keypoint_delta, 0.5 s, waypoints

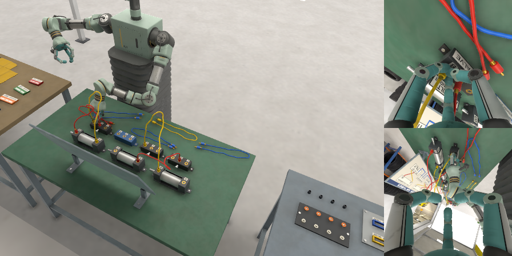R -670 882 1372, 48 64 -60, 78 0 62, 28, tips 0 -22 133, 19 11 132, -18 11 132. L -536 1182 1189, -26 91 -31, 61 40 68, 0, tips 0 3 141, 9 3 142, -11 -5 144. Base. Camera 1234, 4 71 70, 100 -6 0

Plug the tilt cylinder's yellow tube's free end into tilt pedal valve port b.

R500500500496500497504500503t500500499i500500500m500500500 L500500499505503508495497496t500519505i509490503m494495500 B500499500
